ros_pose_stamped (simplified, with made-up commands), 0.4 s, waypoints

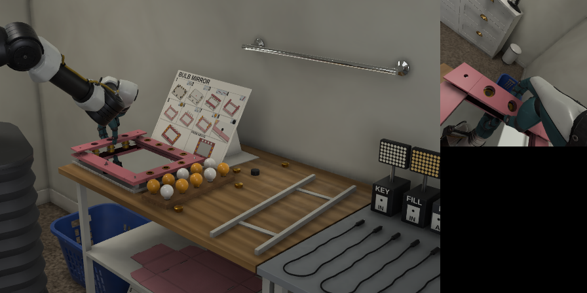R 482 -541 64, 0 0 -100, 96 27 0, 43, tips 14 18 124, 23 76 125, 6 76 125, -10 43 56, -22 42 51. Base. Camera -1560 78 779, 83 -44 -34, -47 -88 -1
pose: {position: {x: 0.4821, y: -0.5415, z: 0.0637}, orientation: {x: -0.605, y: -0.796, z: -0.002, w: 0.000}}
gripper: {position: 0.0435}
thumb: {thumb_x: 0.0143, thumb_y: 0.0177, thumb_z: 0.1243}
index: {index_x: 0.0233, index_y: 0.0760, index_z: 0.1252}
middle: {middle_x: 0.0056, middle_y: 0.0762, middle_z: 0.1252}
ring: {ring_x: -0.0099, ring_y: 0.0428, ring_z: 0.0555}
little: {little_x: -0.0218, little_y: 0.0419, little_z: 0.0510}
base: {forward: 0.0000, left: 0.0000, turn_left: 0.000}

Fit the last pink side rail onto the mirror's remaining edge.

pose: {position: {x: 0.4821, y: -0.5408, z: 0.0586}, orientation: {x: -0.605, y: -0.796, z: -0.002, w: 0.000}}
gripper: {position: 0.0287}
thumb: {thumb_x: 0.0190, thumb_y: 0.0611, thumb_z: 0.1082}
index: {index_x: 0.0214, index_y: 0.0531, index_z: 0.1193}
middle: {middle_x: 0.0060, middle_y: 0.0542, middle_z: 0.1180}
ring: {ring_x: -0.0100, ring_y: 0.0426, ring_z: 0.0555}
little: {little_x: -0.0214, little_y: 0.0419, little_z: 0.0511}
